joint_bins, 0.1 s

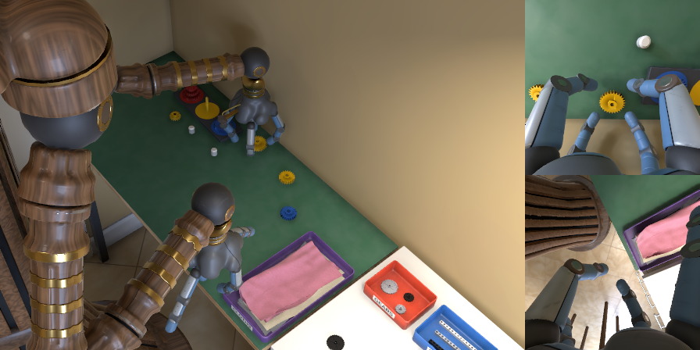R joints -53 -37 27 135 19 -99 91, 299 -213 974, -1 5 -100, 54 -84 -5, 28, tips 0 -24 179, 146 0 157, 0 24 179, -146 0 158. L joints 38 14 -43 76 9 -86 -25, 615 287 819, 0 0 -100, -88 48 0, 80, tips 0 50 179, 49 0 179, 0 -50 178, -50 0 179. Torso joints 622. Base. Camera 21 -1018 2297, 29 59 -75, 91 -41 3

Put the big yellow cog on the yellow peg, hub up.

128 128 128 128 128 128 128 37 128 128 128 128 128 128 128 128 128 128 128 128 127 129 128 126 128 129 128 104 128 128 128 128 128 128 128 128 128 128 128 128 128 128 128 128
